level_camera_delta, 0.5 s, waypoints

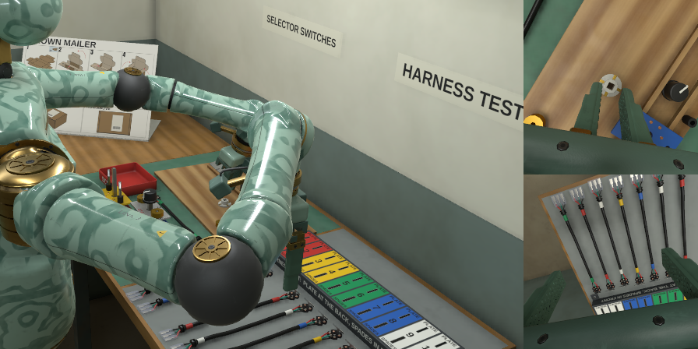R 47 530 853, 0 100 0, -48 0 87, 110. L -39 700 1464, -28 94 21, 64 2 77, 21. Base. Camera 764, 3 41 91, 100 -6 0

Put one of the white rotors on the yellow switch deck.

R500500500500499500500 L498512503501500499508 B500500500
